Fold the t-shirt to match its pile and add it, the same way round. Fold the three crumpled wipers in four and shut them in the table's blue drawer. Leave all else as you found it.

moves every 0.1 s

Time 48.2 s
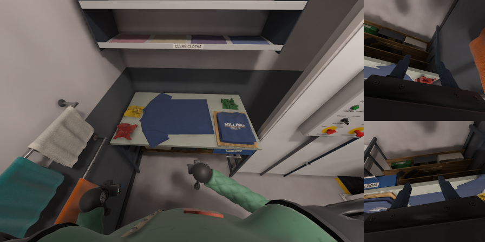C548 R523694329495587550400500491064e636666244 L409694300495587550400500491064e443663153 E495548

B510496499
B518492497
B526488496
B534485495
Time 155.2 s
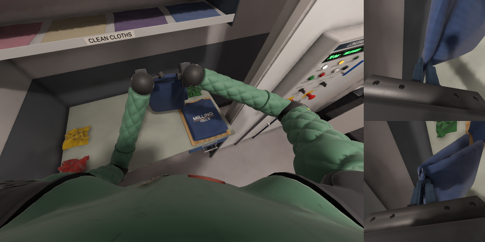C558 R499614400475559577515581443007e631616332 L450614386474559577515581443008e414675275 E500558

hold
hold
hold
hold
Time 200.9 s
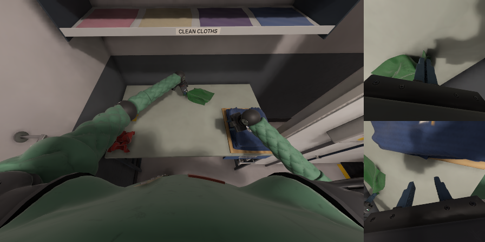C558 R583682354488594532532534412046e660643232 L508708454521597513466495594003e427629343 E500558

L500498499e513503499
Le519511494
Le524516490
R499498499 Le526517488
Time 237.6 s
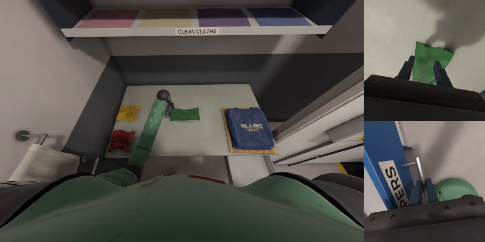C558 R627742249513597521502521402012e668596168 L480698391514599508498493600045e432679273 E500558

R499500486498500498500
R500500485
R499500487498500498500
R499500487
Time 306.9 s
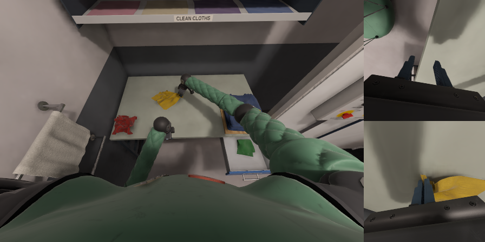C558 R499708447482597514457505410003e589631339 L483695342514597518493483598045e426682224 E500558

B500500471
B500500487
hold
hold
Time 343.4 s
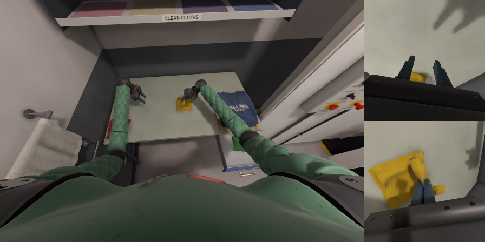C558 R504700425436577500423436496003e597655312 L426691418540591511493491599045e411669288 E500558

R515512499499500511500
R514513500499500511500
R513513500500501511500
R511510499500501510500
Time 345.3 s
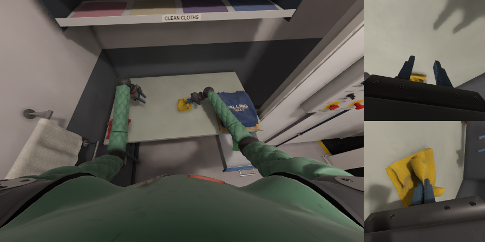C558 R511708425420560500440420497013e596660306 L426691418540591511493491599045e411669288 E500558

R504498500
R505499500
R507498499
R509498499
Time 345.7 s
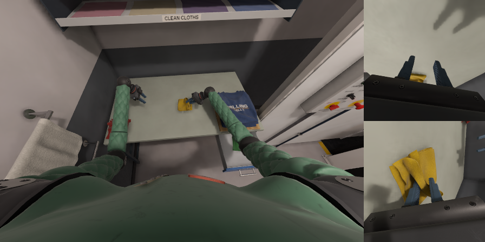C558 R513708426420560500440420497022e597659306 L426691418540591511493491599045e411669288 E500558

R513498500
R516498500500500500504
R519498500e507494506
R519498499500500499506
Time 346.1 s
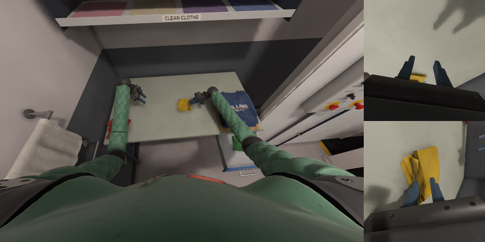C558 R518708426420560499440420497026e600659305 L426691418540591511493491599045e411669288 E500558

R519498500
R516498499500500498500
R516495499500500495500
R514490499501500492506
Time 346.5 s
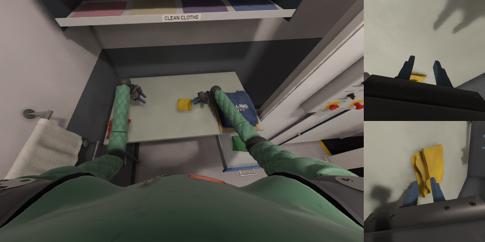C558 R526707426424565500435424497035e605657305 L426691418540591511493491599045e411669288 E500558

R511486499501500489500
R508486498501500487500
R502484499501500486500
R496485499501500485505
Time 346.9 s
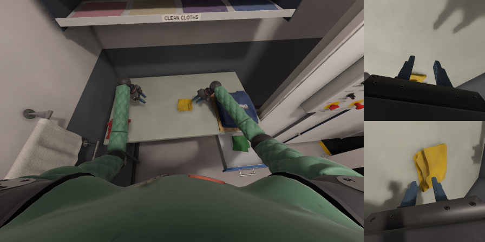C558 R529703426435576501424435496034e611653307 L426690418540591511493491599045e411669288 E500558

R490484499501500484500
R486485498501501483500
R482483499502501483500
R480484498501500483505
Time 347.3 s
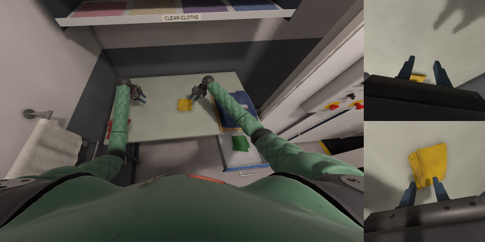C558 R523697426455589503411455496039e611649313 L426691418540591511493491599045e411669288 E500558

R480484498501500483500
R481486498502500484503
R482488498502500485500
R485489498501500486503
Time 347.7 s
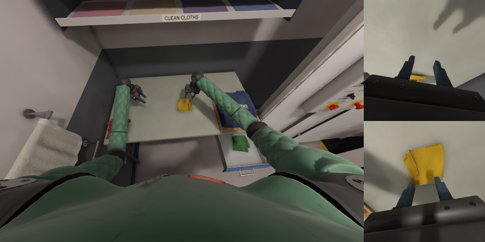C558 R515691425479598506402480495051e605645321 L426691418540591511493491599045e411669288 E500558

R488492498501500488500
R493494498501500490500
hold
R500497499500500498500
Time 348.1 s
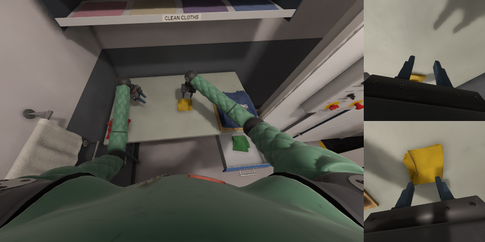C558 R512689425491599507401491495050e601642326 L427691418540591511493491599045e412669288 E500558

hold
hold
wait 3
R501499498
hold
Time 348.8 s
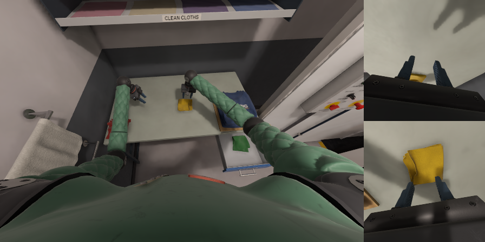C558 R512689425491599507400492495050e601642326 L426691418540591511493491599045e411669288 E500558

R501499499
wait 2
R500498499500496500500
R500499499500493500500
R500499500500490500500
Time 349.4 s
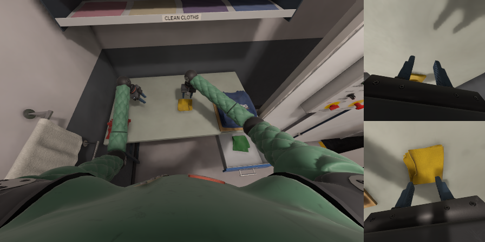C558 R512689425491599506401492490050e601642326 L426691418540591511493491599045e411669288 E500558

R500500500500489500500
R499500501500488500500e497491509
R498501501500487500500
R498500502500486500500
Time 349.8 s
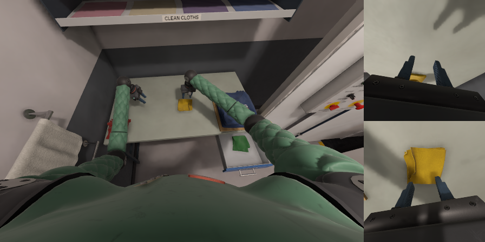C558 R511690426490599504404492473050e602639329 L426691418540591511493491599045e411669288 E500558

R497502501500486500500
R497502501500485500500
R497501502500484500500
R496501503500484500500
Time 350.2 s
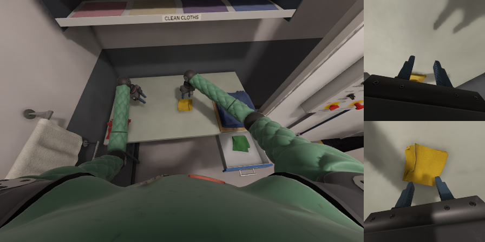C558 R510692426490599502411492456050e601637331 L426691418540591511493491599045e411669288 E500558

R496502502500483500500
R496503502500483500500
R496503503500482500503
R495503503500481500500
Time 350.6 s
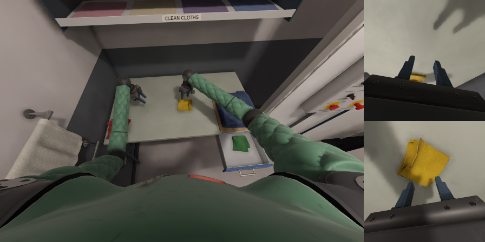C558 R507694428490599499427492432050e599634334 L426691418540591511493491599045e411669288 E500558

R496503504500481500500
R495503503500481500500
R495503503500481500500
R495502504500481500500
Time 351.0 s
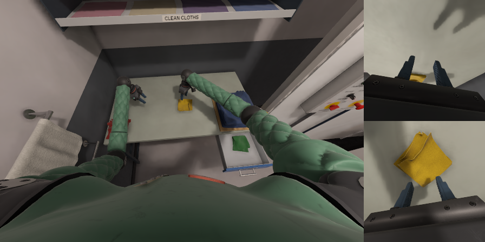C558 R505695430491600497446492417053e595631337 L426691418540591511493491599045e411669288 E500558

R495503504500481500500
R495503504501481500500
R495503503501481500500
R495503503500480500500
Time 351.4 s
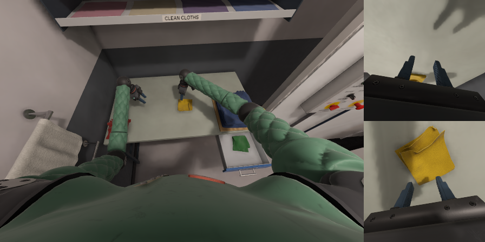C558 R503698432492600494474493404053e592629341 L427691417540591511493491599045e412669288 E500558

R495503503500480500500
R496503503500481500500
R496503503500481500500e483490511
R496503504501481500500
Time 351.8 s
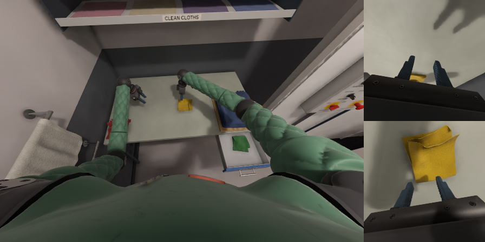C558 R501699433494600492499492400053e588626344 L427691417540591511493491599045e412669287 E500558

R495503503501482500500
R496502503500482500500
R496502503500483500500
R496502502500483500500
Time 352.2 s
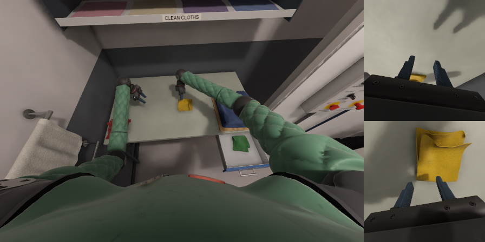C558 R499701435497600491525492404053e584623346 L427691417540591511493491599045e412669287 E500558

R496502502501484500500
R497501502501485500500
R498501502500485500503
R498500501500486500500
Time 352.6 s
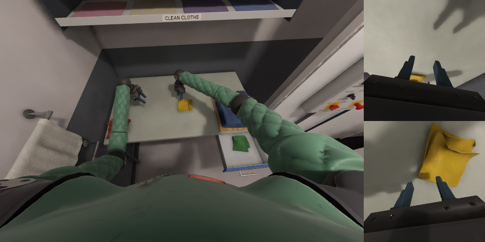C558 R497703437499600491549493413053e580622348 L427691417540591511493491599045e412669287 E500558

R498500501500487500500
R499501500500488500500
R499500500501489500500
R500499500501490500500
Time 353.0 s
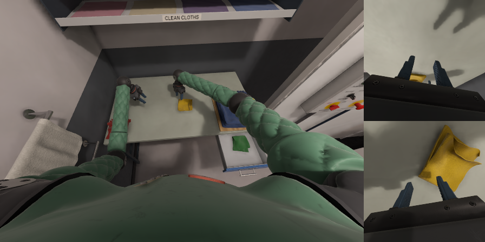C558 R496704437501600491564493423056e578620349 L427691417540591511493491599045e412669287 E500558

R500498499500491500500
R501498499500494500500
hold
hold
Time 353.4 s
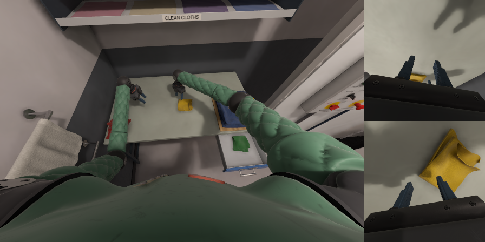C558 R496704438502600491571493429056e578620349 L427691417540591511493491599045e412669287 E500558

hold
R501503499
R501508498
R501515498
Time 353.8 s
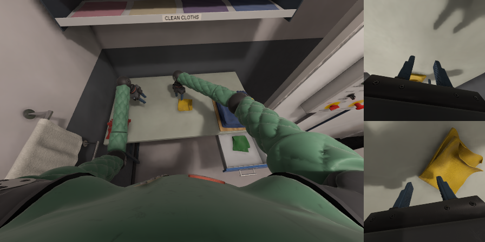C558 R496706438502600491570493429056e577621349 L427691417540591511493491599045e412669287 E500558

R502518498501500499500
R502518498
R501514498
R500509499
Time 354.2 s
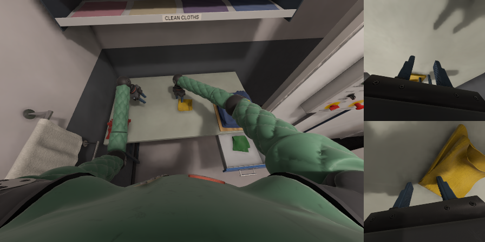C558 R496713437503600492570492429056e574623348 L427691417540591511493491599045e412669287 E500558

R501506499
R502502499
R502503499500500500496
hold
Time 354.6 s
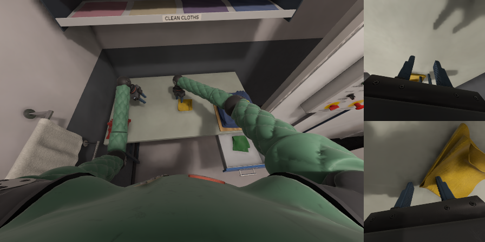C558 R496715438503600492570493429052e573623348 L427691418540591511493491599045e412669288 E500558

R502502498500500499493
hold
R501502498499500499493
R502502498498500499500
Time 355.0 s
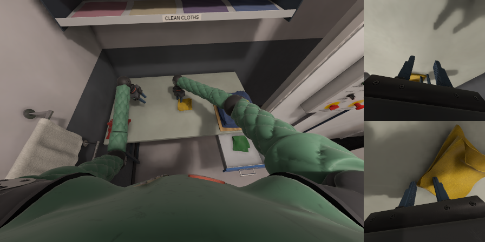C558 R496715438504600492570491429039e572623348 L427691418540591511493491599045e412669288 E500558

R501502498498500499492
R501502498498500499500
R501502498498500498490
R501502498498500498500
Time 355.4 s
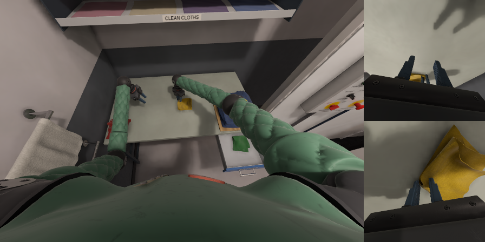C558 R496715438506599490570488430022e570623349 L427691418540591511493491599045e412669288 E500558

R501502498498500498492
R502501498498500499500
R502501498499500500492
R502501497500500500492
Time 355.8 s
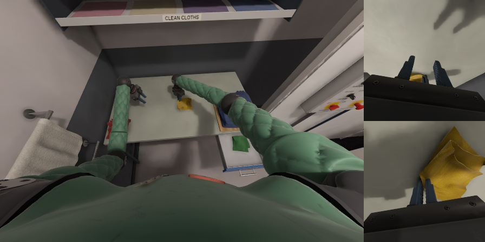C558 R496715438507599488570486430007e568622349 L427691418540591511493491599045e412669288 E500558

R501501497
hold
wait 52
R501498497e490496502
R502495496500500501500
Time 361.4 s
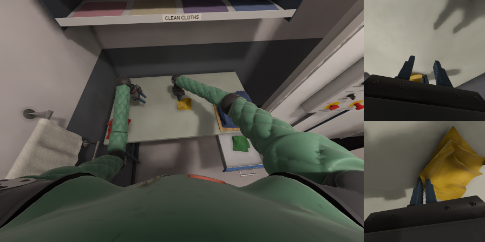C558 R496714438508599488570486430006e569621349 L427691418540591511493491599045e412669288 E500558

R503490496501500502500
R503485496501501502495
R503482496
R504480496501500501500
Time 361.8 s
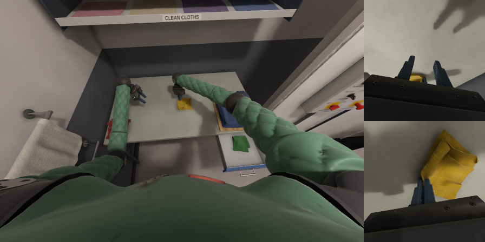C558 R497710436506599489570488429003e575621349 L427690417540591511493491599045e412669287 E500558

R504480495502501502500
R505479495
R507478494501503501500
R507475493501503502500
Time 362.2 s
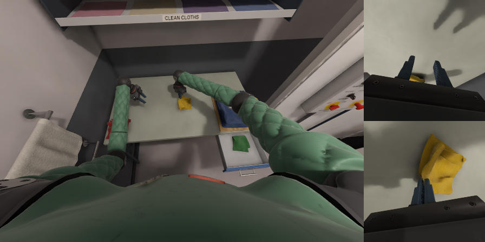C558 R499701435504600492568491428003e583620349 L427690417540591511493491599045e412669287 E500558

R509475491501504502500
R509474490501504501500
R510474490501504501500e515494500
R510474490501504501500e515493500
